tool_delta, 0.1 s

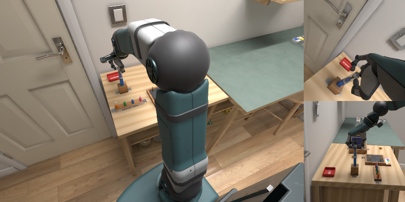R -166 461 607, 0 100 0, -43 0 90, 4, tips 6 33 106, 29 60 108, 6 44 71. Camera 1424, 0 75 66, 100 0 0

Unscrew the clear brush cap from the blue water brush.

R500500500500500500505t507497500i494505500m500500499
